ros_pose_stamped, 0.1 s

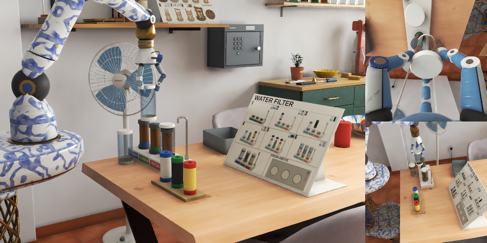R 510 -4 297, 1 -1 -100, -80 60 -2, 51, tips 0 -33 145, 30 17 146, -28 16 145. Base. Camera -535 -1350 519, 66 73 -20, 74 -67 0
pose: {position: {x: 0.5099, y: -0.0045, z: 0.2965}, orientation: {x: -0.449, y: 0.894, z: -0.007, w: 0.004}}
gripper: {position: 0.0510}
thumb: {thumb_x: 0.0000, thumb_y: -0.0334, thumb_z: 0.1454}
index: {index_x: 0.0299, index_y: 0.0174, index_z: 0.1458}
middle: {middle_x: -0.0280, middle_y: 0.0165, middle_z: 0.1454}
base: {forward: 0.0000, left: 0.0000, turn_left: 0.000}

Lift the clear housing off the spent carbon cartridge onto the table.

pose: {position: {x: 0.4879, y: -0.0088, z: 0.2786}, orientation: {x: -0.227, y: 0.974, z: -0.004, w: 0.000}}
gripper: {position: 0.0362}
thumb: {thumb_x: 0.0000, thumb_y: -0.0028, thumb_z: 0.1316}
index: {index_x: -0.0079, index_y: -0.0058, index_z: 0.1218}
middle: {middle_x: 0.0081, middle_y: -0.0038, middle_z: 0.1239}
